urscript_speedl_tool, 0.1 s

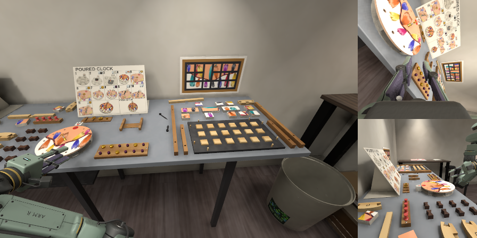R -432 407 377, 8 38 92, 36 -87 33, 26. Base. Camera 1364, 0 55 83, 100 0 0

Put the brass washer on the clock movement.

speedl(in_tool([-0.047, 0.043, 0.024, 0.25, -0.40, 0.44]), a=5)
rq_move(200)
set_base([0.000, 0.000, 0.00])
